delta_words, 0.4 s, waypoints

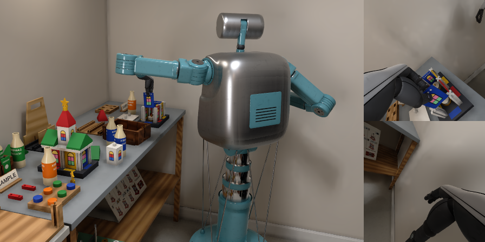R 495 664 2029, 4 100 -8, -49 9 87, 96, tips 15 -12 123, 21 106 124, 4 106 125. L -162 484 1935, 5 100 1, -29 3 -96, 0, tips 15 -38 124, 21 -53 125, 4 -53 125. Base. Camera 664, 1 31 95, 100 -4 0

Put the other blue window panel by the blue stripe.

R right 0 tipaway 0 L right 6 down 6 near 2 tipaway 1 tipleft 4t500490497i499507497m500504498 B500500500
